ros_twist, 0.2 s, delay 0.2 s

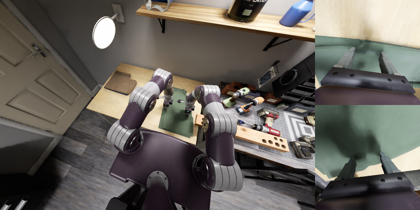R 489 -90 840, -1 -13 -99, 100 2 -1, 71. L 483 109 843, -1 1 -100, 100 3 -1, 71. Base. Head 20 60. Camera 7 23 1707, 46 17 -87, 35 -94 0

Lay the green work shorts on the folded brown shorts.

right_twist: {linear: {x: -0.001, y: 0.003, z: -0.029}, angular: {x: 0.00, y: 0.00, z: 0.00}}
right_gripper: {position: 0.071}
left_twist: {linear: {x: 0.001, y: -0.001, z: -0.042}, angular: {x: 0.00, y: 0.00, z: 0.00}}
left_gripper: {position: 0.071}
cmd_vel: {linear: {x: 0.000, y: 0.000}, angular: {z: 0.00}}
head: {pan: 0.00, tilt: 0.00}
